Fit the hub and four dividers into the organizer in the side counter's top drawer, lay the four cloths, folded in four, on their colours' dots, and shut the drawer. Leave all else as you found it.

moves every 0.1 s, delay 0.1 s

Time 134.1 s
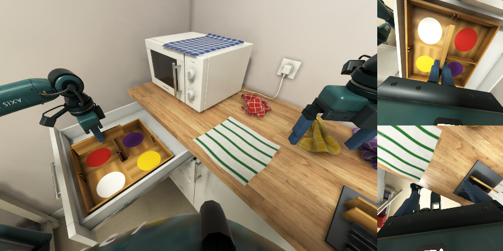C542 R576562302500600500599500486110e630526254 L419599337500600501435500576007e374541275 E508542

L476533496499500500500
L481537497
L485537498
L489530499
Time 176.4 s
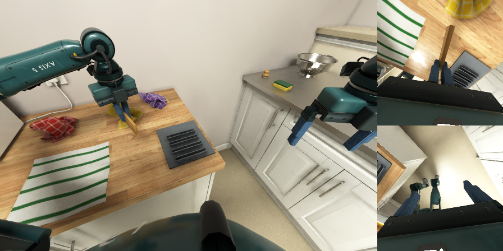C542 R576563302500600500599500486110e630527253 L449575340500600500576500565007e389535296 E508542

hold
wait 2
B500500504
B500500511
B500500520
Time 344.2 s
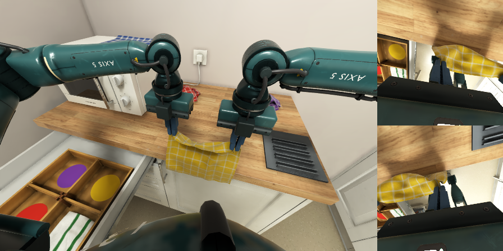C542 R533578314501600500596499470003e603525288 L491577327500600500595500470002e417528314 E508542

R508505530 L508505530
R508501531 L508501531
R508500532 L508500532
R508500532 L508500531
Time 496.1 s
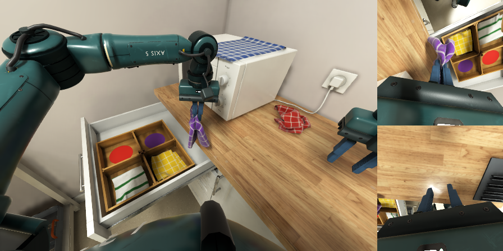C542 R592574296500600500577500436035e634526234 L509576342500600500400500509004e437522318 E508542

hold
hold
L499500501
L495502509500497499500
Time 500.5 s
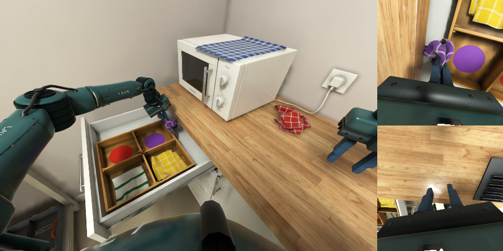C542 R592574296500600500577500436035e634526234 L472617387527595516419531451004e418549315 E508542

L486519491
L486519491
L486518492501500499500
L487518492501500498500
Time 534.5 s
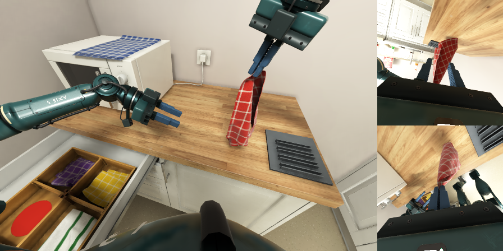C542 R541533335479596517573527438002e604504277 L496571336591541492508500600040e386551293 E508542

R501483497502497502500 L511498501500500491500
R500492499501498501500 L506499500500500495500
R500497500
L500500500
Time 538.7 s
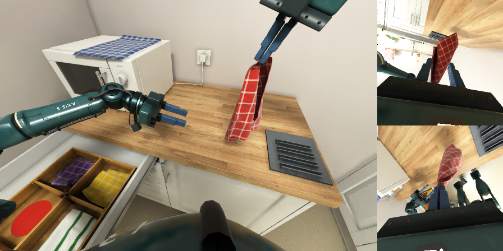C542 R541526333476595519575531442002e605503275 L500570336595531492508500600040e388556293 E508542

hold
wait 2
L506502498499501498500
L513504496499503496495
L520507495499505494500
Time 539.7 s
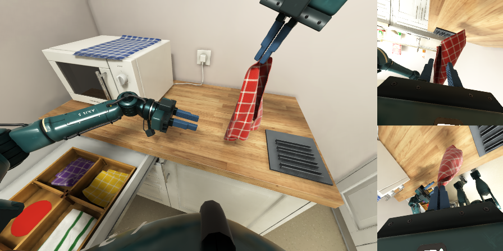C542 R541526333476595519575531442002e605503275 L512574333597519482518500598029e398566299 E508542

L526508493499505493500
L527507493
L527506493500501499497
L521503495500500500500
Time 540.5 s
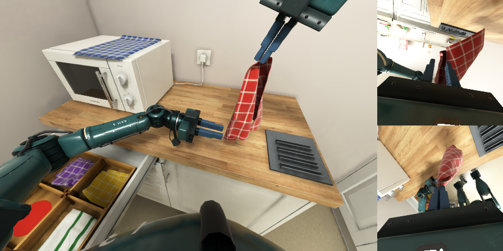C542 R541526333476595519575531442002e605503275 L529578329597510476524500597026e410574304 E508542

hold
hold
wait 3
L503500499
L507501499500500500497
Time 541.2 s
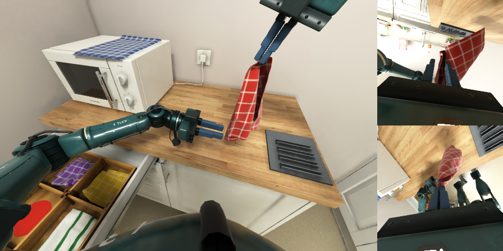C542 R541526333476595519575531442002e605503275 L529578329597510476524500597026e410573304 E508542

L510501498
L512502497
L513502497e508498505
L512502497
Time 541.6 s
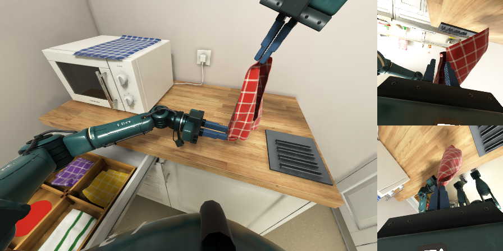C542 R541526333476595519575531442002e605503275 L533579327597510476524500597023e413574305 E508542

L511501498
L509501498
hold
hold
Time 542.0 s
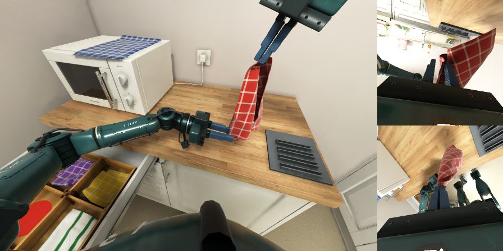C542 R541527333476595519575531442002e605503275 L537579326597511476524500597023e416574306 E508542

hold
L500500500500500500489
hold
L500500501
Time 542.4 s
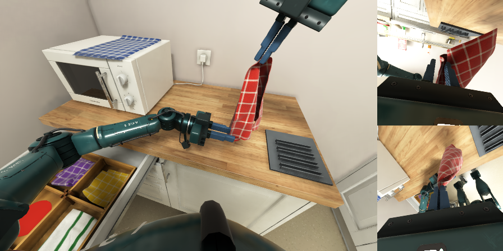C542 R541527333476595519575531442002e605503275 L537579326597511476524500597019e416574306 E508542

hold
L500500501500500500494
L501500500500500500488
hold
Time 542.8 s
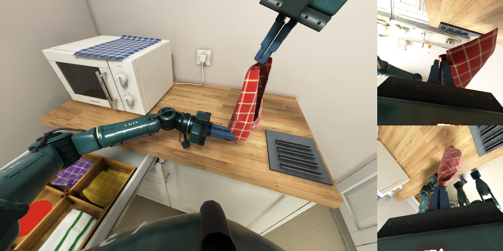C542 R541527333476595519575531442002e605503275 L537579327597511476524500597004e416574307 E508542

L500500500
hold
hold
hold
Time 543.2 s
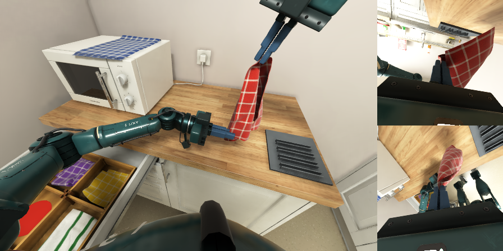C542 R541526333476595519575531442002e605503275 L537579327597511476524500597002e416574307 E508542

hold
hold
hold
hold
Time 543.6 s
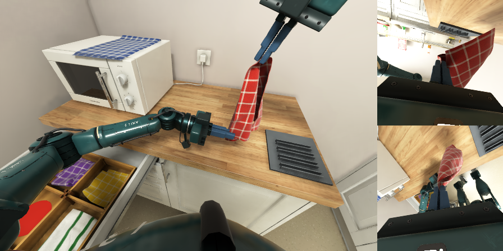C542 R541526333476595519575531442002e605503275 L537579327597511476524500597002e416574307 E508542

hold
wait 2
R501500498500499500500 L495497501501500503500
R502501495499498499500 L489495502502500508500
R503501493499497498500 L483492502503501512500
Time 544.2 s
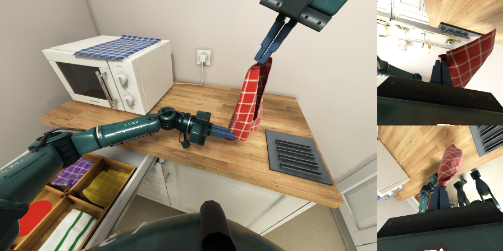C542 R542527333476595518576531442002e605503275 L536578327596514477524500597002e414570307 E508542

R503502492499496498500 L479490502504501515500
R504502491498496498500 L476489503504501516500
R504502490498496497500 L475489503504500517500
R504502490498496497500 L476490502504501517500
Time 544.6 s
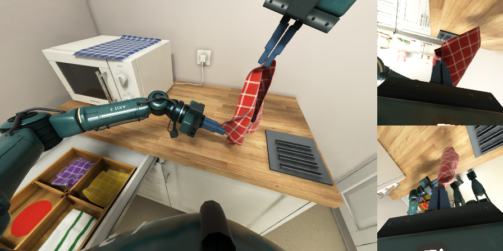C542 R543527330477596516579528446002e606503275 L528575328592533477525499597002e409558309 E508542

R503503488498495498500 L476488501504501517500
R501505485498495498500 L477486498504501516500
R499507483498496497500 L477484497504501516500e493463496
R499507481498496496500e503498494 L476484496505501517500e495465497
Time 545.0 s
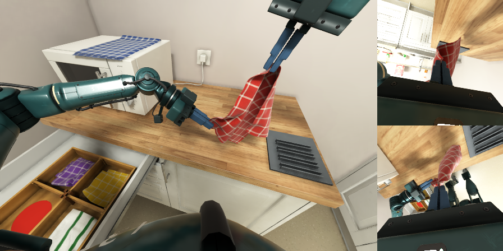C542 R544529324480597511584523451002e608504273 L517569328579557479526500597002e404538308 E508542

R499507481498496496500 L476483495505501517500e497468495
R499507481498495497500 L477483495504501517500
R498508481498495497500 L477484495504501516500
R498508482498496497500 L478484495505502516500
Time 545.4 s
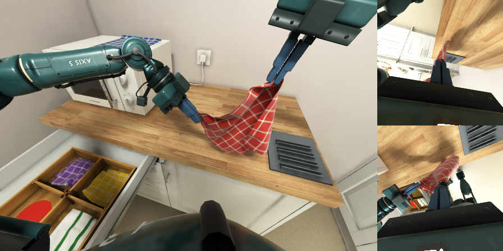C542 R543532316485599508588517456002e610503271 L507562326562576483527500596002e403526306 E508542

R496509483499496497500 L478485494505502516500
R493512485499496497500 L480487491504501517500
R490515486498496496500 L481489489504501517500
R489516487498496496500 L482490489505501516500
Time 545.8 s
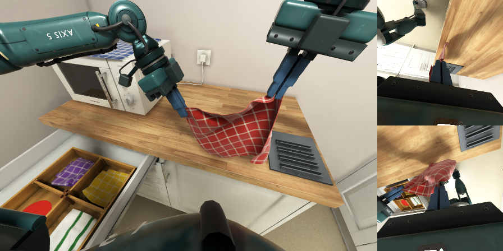C542 R541537309489599505591512461002e609503272 L498556322542590487529500596002e404517304 E508542

R488516487498496497500 L481489489505501516500
R489515487499496497500 L482488488505501516500
R490515487499496497500 L483488489505501516500
R492512490499497497500e494496504 L486491491504501513500e507482495
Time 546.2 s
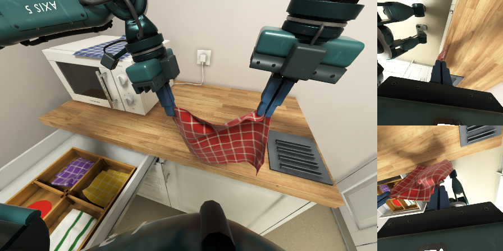C542 R536543303494600503594506466002e607503274 L490551318520598494531499595002e407508302 E508542

R494508493499498498500 L490494494502501509500e504486495
R497504497 L494497497e502493497
Le501499499
L500500500500500500500
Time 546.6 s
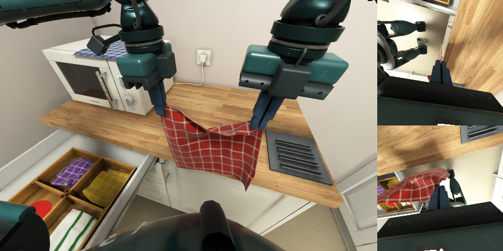C542 R534547301497600501595504468002e606503275 L486549315509600497532500595002e408505301 E508542

hold
hold
hold
hold
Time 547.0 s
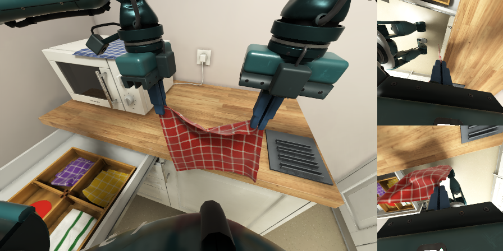C542 R534546301496600501595504468002e606503275 L486549315509600497531500595002e408505301 E508542

hold
hold
hold
hold
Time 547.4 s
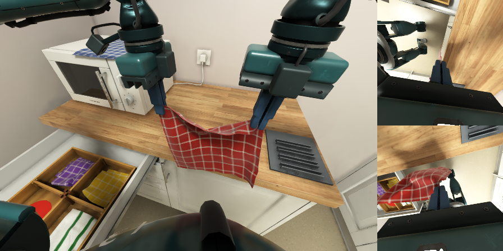C542 R534546301496600501595504468002e606503275 L486549315509600497532500595002e408505301 E508542

hold
hold
hold
hold
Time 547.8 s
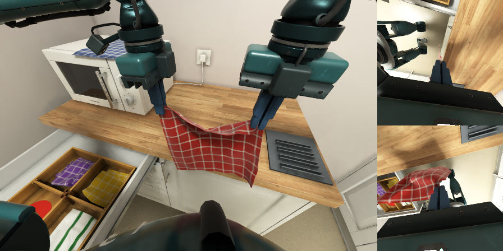C542 R534546301496600501595504468002e606503275 L486549315509600497531500595002e408505301 E508542

hold
hold
hold
hold
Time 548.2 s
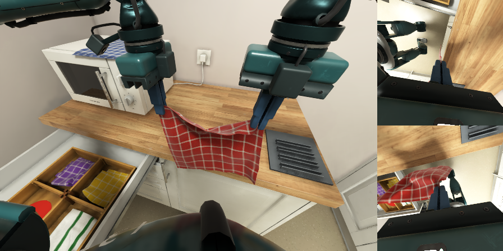C542 R534546301496600501595504468002e606503275 L486549315509600497531500595002e408505301 E508542

hold
hold
hold
hold
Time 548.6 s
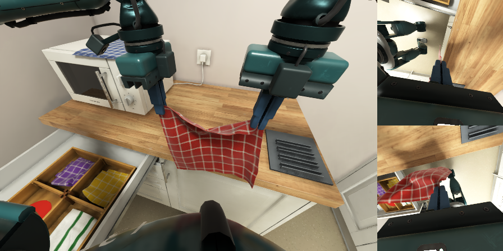C542 R534546301496600501595504468002e606503275 L486549315509600497531500595002e408505301 E508542

hold
hold
hold
hold
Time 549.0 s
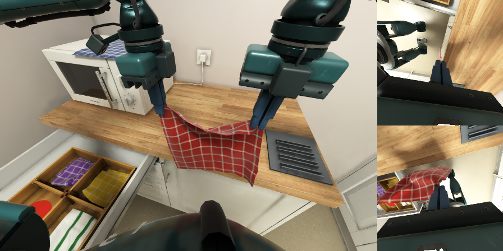C542 R534546301496600501595504468002e606503275 L486549315509600497531500595002e408505301 E508542

hold
hold
hold
hold
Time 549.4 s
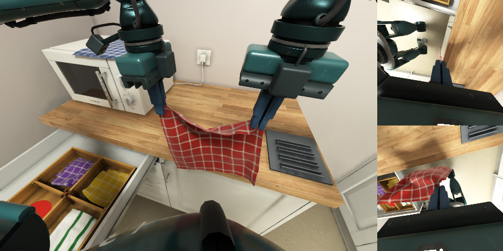C542 R534546301496600501595504468002e606503275 L486549315509600497531500595002e408505301 E508542

hold
hold
hold
hold
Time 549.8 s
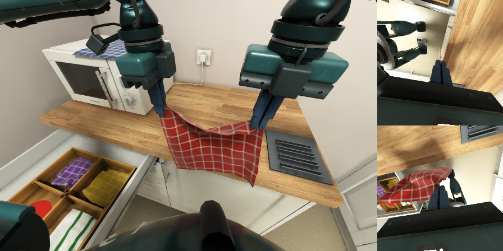C542 R534546301496600501595504468002e606503275 L486549315509600497531500595002e408505301 E508542

hold
R500507499 L500506500
R500515498500500499500 L499514499
R500523497499500499500 L498521499
R500528496499500499500 L498525499
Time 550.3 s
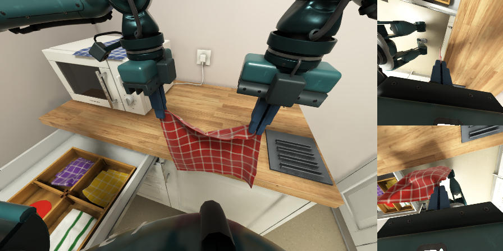C542 R534550300497600501595503468002e606504275 L486553315509600497531500595002e408506301 E508542

R501531496499500499500e502508504 L498527499
R502531497500499498500 L498527499
R502528500 L499525502
R503527504500500499500 L501524507
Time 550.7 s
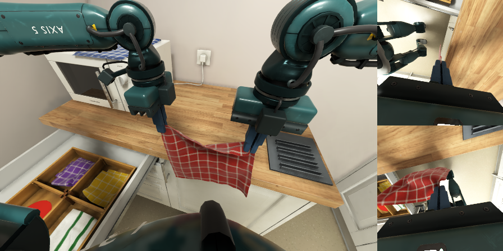C542 R535565299500600500595501469002e607509278 L485566315509600497531500595002e406512303 E508542

R505522514 L504521515
R507519522 L507519521
R508517525 L508517525
R509516525 L508517525e513505509
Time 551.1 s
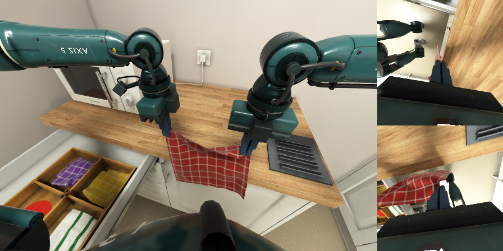C542 R537574307500600500595500469002e607515281 L487574323508600497531500595002e409516307 E508542

R508514526 L508515525
R508513526 L508512526
R508508527e497504504 L508508528
R508502529e495500504 L508503530
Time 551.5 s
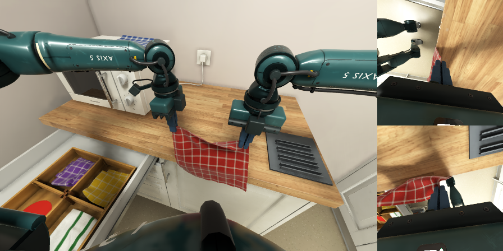C542 R541579318500600500595500469002e607518283 L491579334509600497531500595002e415519311 E508542

R508499530 L509500530
R508500529 L509499530
R508500529 L508500530
R508500530 L508500530
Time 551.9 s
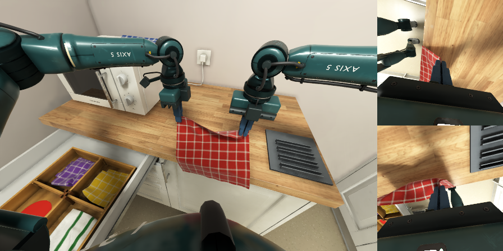C542 R544579329500600500595500469002e605519285 L494579346509600497531500595002e421520313 E508542

R508499530 L509500530
R508500529 L508500530500500501500
R508500529 L508500530
R508500529 L509500530
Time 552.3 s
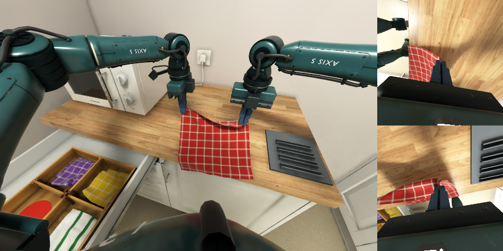C542 R548579343500600500595500469002e600521289 L498579360508600497531501595002e433523317 E508542

R508500529 L508501529
R508500530 L508501530
R508500529 L508501530
R508500528 L509500530
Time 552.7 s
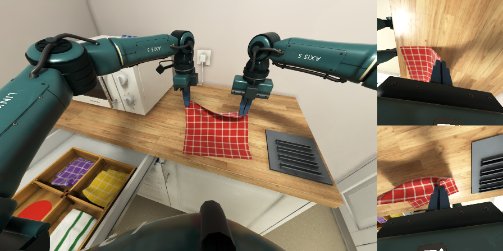C542 R552579355500600500595500469002e593524294 L502579373509600497531500595002e447526319 E508542

R506500523 L507500524
R504500515 L505500516
R502500507 L502499508
hold
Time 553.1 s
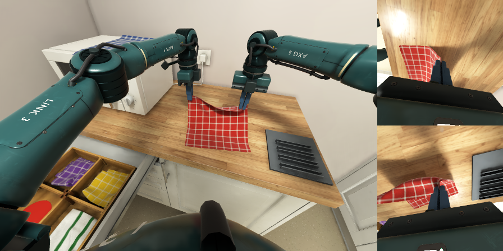C542 R554579362500600500595500469002e588525296 L504579380509600497531500595002e460530318 E508542

hold
R500500500
hold
L500500500
hold
R500500500
R502501502500497500500 L500501496502497500500
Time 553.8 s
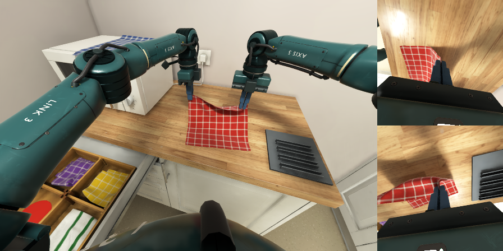C542 R554579363500600500595500469002e588525296 L504579380509600498531500595002e460530318 E508542

R504503504500493500500 L501502492504493500500
R506505506500489500500 L502502487506489500500
R507507506500486500500 L503503483506487499500
R506509501500489500500 L502506482506489499500e472487498
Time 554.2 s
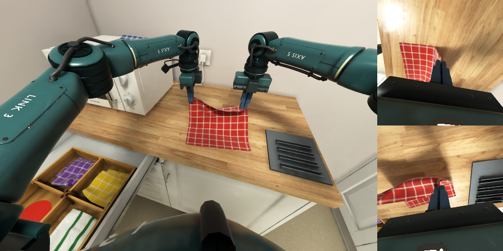C542 R556580364500600500598500480002e588526297 L505580376508600505520493598002e451527319 E508542

R503511494500493500500 L500509481506493499500e475490498
R501512488 L499512482505497499500e478493497
R500513485e515500493 L499513483505499499500e482498498
R499514483 L499513483505500499500
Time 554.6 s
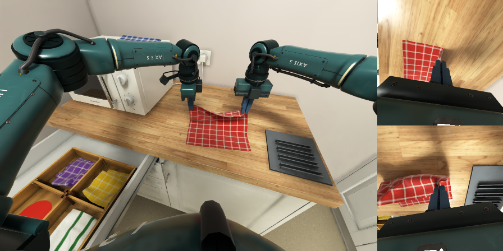C542 R557586361500600500599500489002e593528295 L505585368509598515511484598002e438523318 E508542

R498514483 L499514482505500499500
R498514483 L498514482504500499500
R498514483 L498514483504500499500
R498514483 L499514484505500500500
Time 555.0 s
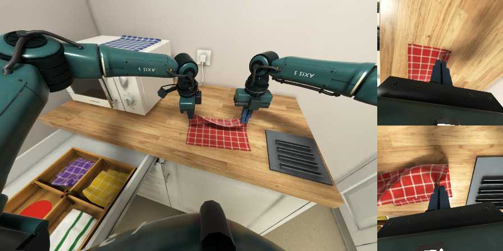C542 R556592353500600500599500489002e598529292 L504591360510597522510477597002e432523317 E508542

R499514483 L499514483505500500500
R499514484 L499514484505501499500
R499515484 L498514484505501499500
R498515484 L498514484506500499500
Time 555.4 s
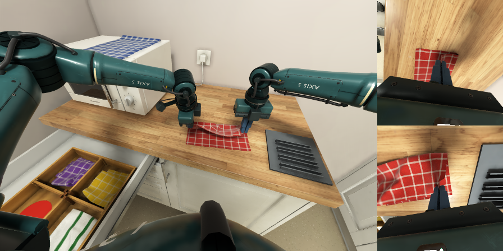C542 R555598346500600500599500489002e602531290 L503597354511595529511470595002e428523316 E508542

R498515484 L499514484506500499500e498498499
R498514485 L499514484506500499500
R499514485 L499514485506500499500
R499512488 L499512487505500500500
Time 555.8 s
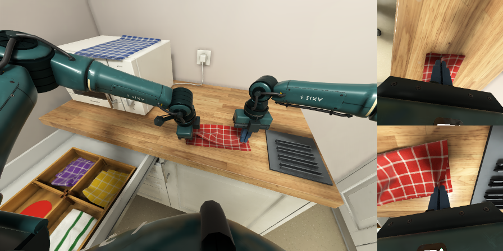C542 R554604340500600500599500489002e606533288 L502603347512592538510461592002e428523316 E508542

R499508491 L499508491504500500500
R499504495 L500504495
L500502499
hold
